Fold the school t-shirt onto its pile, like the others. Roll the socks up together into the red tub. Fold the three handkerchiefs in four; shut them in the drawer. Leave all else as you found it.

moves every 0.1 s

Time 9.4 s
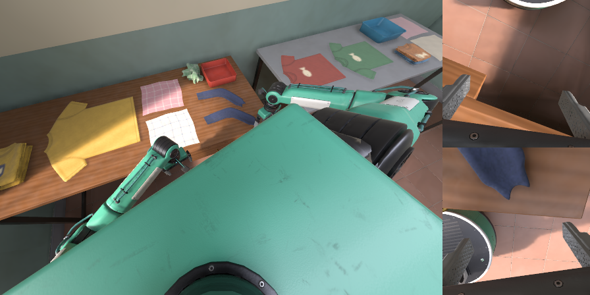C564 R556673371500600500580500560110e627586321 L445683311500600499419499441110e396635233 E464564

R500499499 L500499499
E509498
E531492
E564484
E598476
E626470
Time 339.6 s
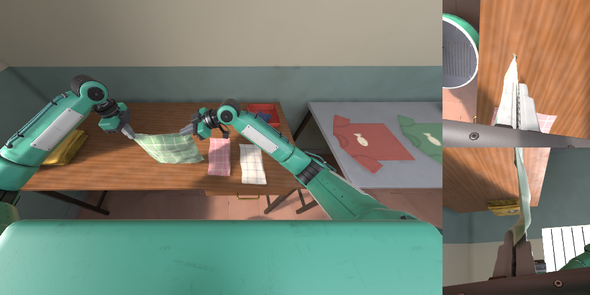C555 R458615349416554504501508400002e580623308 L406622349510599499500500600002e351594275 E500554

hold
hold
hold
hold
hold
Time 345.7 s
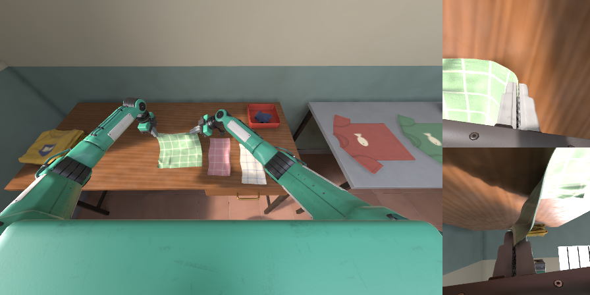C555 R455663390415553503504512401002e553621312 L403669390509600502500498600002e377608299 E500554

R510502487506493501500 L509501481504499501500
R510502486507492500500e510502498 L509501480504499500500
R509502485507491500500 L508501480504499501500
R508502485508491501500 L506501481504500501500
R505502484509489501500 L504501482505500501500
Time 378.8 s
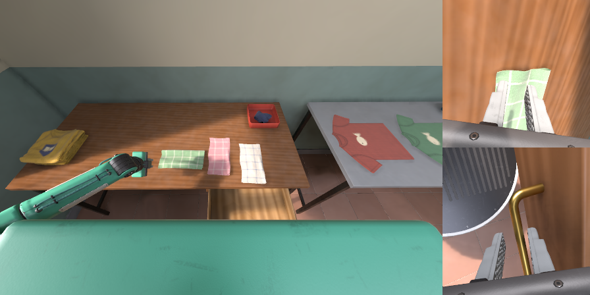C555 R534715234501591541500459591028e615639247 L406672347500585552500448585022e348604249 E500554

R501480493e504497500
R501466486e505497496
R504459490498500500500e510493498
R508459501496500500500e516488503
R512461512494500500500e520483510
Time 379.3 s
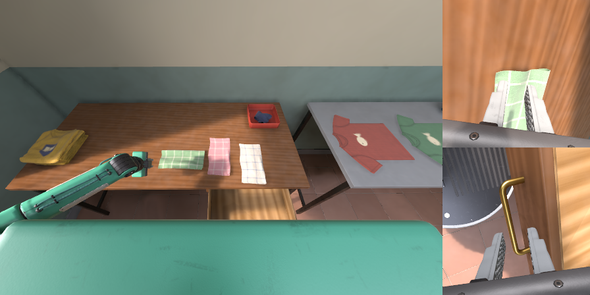C555 R536697231500593537500463593028e620636247 L406672347500585552500448585022e348604249 E500554

R514463518494500500503e522480513
R513468521494500500500e520480515
R510475523495500500500e517482516
R507481524495500500500e513484517
R505485526496500500500e510486517
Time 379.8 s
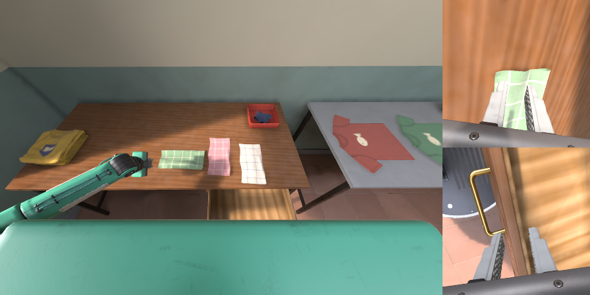C555 R541683243500596527500473596031e629627254 L406672347500585552500448585022e348604249 E500554

R504488528496500500500e508486518
R503489531496500500500e508485520
R503490534496500500500e507484521
R503491536496500500500e507483522
R503491539496500500500e506482523
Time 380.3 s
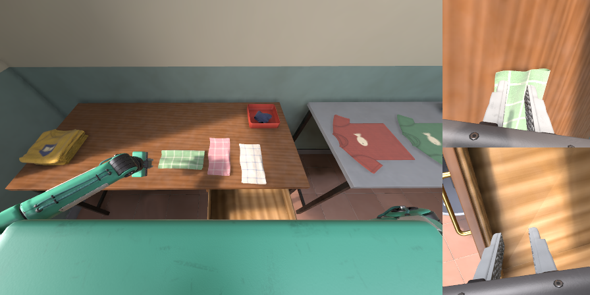C555 R543678260500598519500481598031e633619264 L406672347500585552500448585022e348604249 E500554

R502492541496500500500e505481523
R501494544496500500500e504482524
R501495545496500500500e502482523
R501497543496500500500e501484521
R501498538497500500500
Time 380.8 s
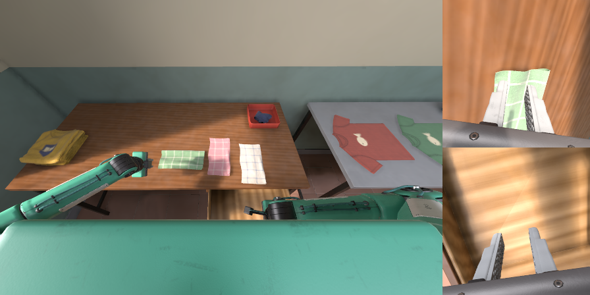C555 R543676283500599512500488599031e635610276 L406673347500585552500448585022e348604249 E500554

R501499528498500500500
R501499517
R500499507499500500500
hold
hold
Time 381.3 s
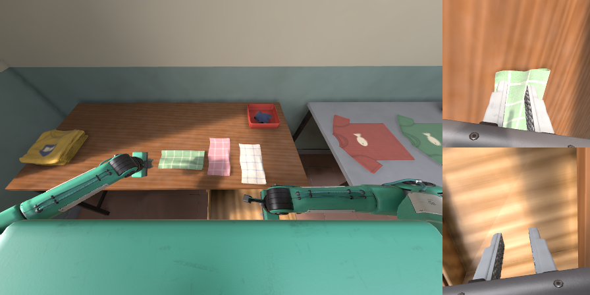C555 R543676290500600510500490600031e635607280 L406673347500585552500448585022e348604248 E500554

R501500499
hold
hold
R501500499
hold
R501500499
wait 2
R500500503
R500500509
R499499518
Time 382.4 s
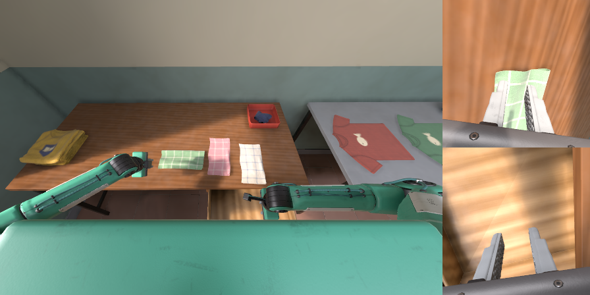C555 R543676293500600510500490600031e635607280 L406673347500585552500448585022e348604249 E500554

R499499526499500501500
R498499534498500501500
R498499538498500500503
R498499539
R499500540499500500500
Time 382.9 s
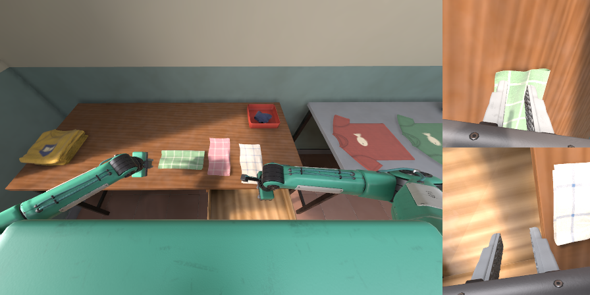C555 R542676311500600507500493600034e632604287 L406673347500585552500448585022e348604248 E500554

R499499540498500500500e491494518
R499500539e490494519
R499499539499500500500
R499500539499500501503
R499500539499501501500
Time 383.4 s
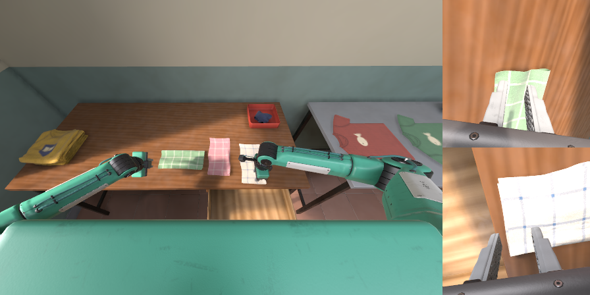C555 R542676332500600504500496600037e627602295 L406672347500585552500448585022e348604248 E500554

R499501540499501500500
R499503544499501500500
R499507547499501500500
R499511543499501500500
R500513536499501500500
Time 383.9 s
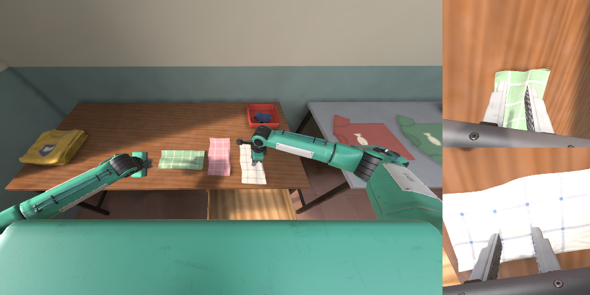C555 R541680355500600501502499600037e618602304 L406672347500585552500448585022e348604248 E500554

R500517521
R501519508500501500500
R501517500e493505502
R501512500
R500506499
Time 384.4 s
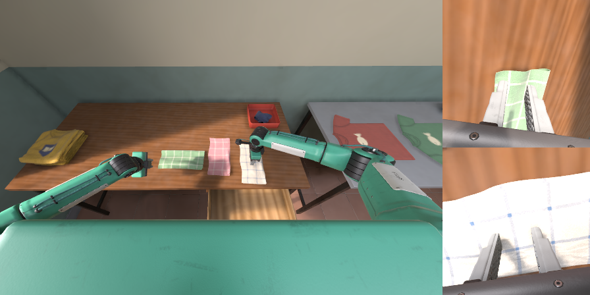C555 R541688359500600500503500600037e612605306 L406672347500585552500448585022e348604248 E500554

R500502499
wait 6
R500499499
hold
hold
R501501499
R501504499
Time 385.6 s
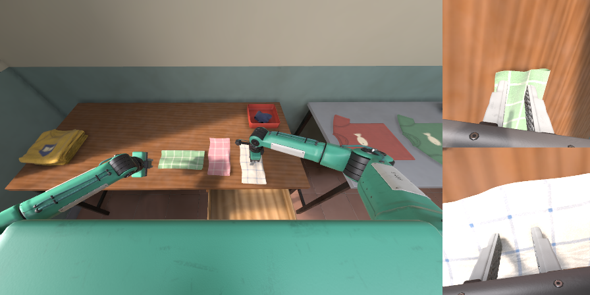C555 R541689359500600500503500600037e612605306 L406672347500585552500448585022e348604248 E500554

R501506499
R500505499
R500503499
R501501499500500500497
R501500499500500500509
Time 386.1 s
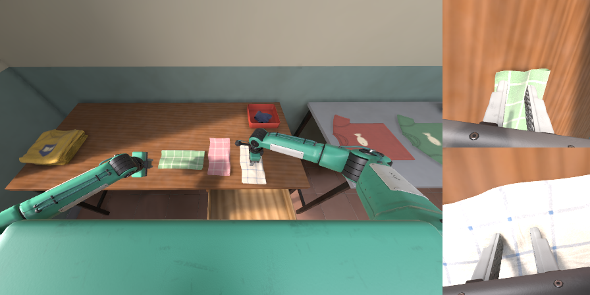C555 R541691359500600500503500600035e612606306 L406672347500585552500448585022e348604248 E500554

hold
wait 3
R501502499
R501503499
hold
hold
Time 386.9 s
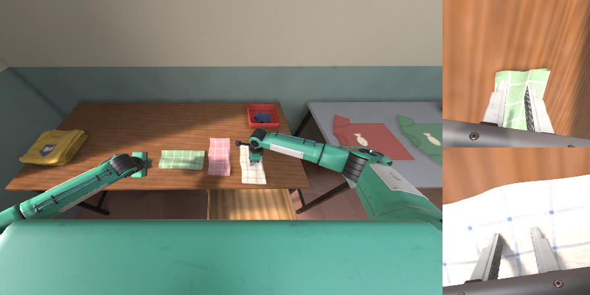C555 R541691360500600500503500600036e612607306 L406672347500585552500448585022e348604248 E500554

R501502499500500500494
R501501499500500500490
R501501499500500500493
hold
hold
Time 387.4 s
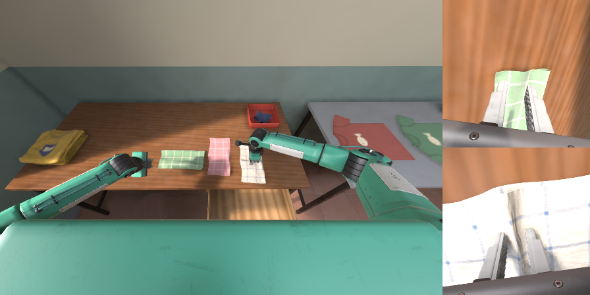C555 R541691359500600500503500600024e611606306 L406672347500585552500448585022e348604248 E500554

R501501499500500500494
hold
R501501499500500500493
hold
R501501499500500500497
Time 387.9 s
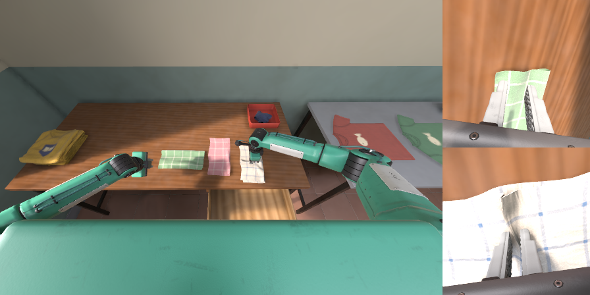C555 R541691359500600500503500600007e611606306 L406672347500585552500448585022e348604248 E500554

hold
R501501498500500500497
hold
R501501499500500500506
hold
